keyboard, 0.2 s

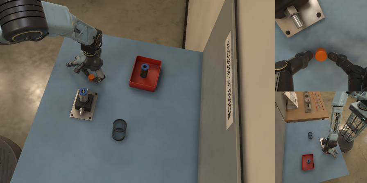R -98 1234 871, 0 100 0, -78 0 62, 36, tips 0 -32 175, 30 122 159, 0 27 177, -30 120 161. Camera 2078, 8 84 54, 99 -10 0

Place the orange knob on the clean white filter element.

> x1 thumb 0 2 0 middle 0 -2 0
